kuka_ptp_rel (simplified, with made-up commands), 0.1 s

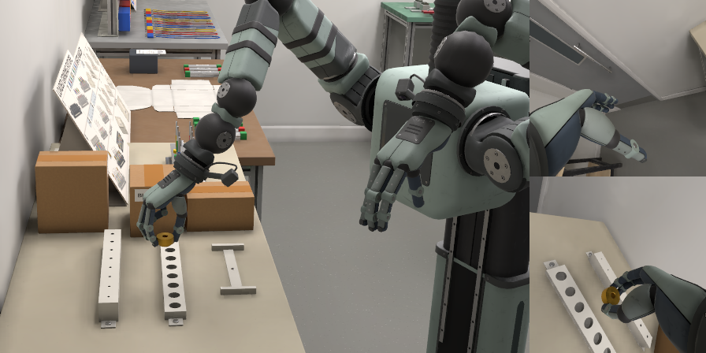R joints 139 6 27 110 33 5 11, 541 -134 106, -1 1 -100, 99 -15 -1, 23, tips 13 21 104, 20 58 105, 5 55 105, -9 36 47. L joints 166 55 44 99 80 -14 -43, 470 382 330, 0 0 -100, -97 -23 1, 81, tips 13 10 103, 18 -89 104, 3 -89 105, -11 -90 102. Torso joints 727. Base. Camera 1135 1159 718, -49 -80 -33, -86 51 4

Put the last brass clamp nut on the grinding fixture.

R: PTP_REL {A1 2.73, A2 2.68, A3 -1.20, A4 3.03, A5 0.77, A6 0.06, A7 -0.33}
R: GRIP(7.6)
L: PTP_REL {A1 -0.05, A2 0.05, A3 -0.02, A4 0.03, A5 -0.05, A6 0.06, A7 0.01}
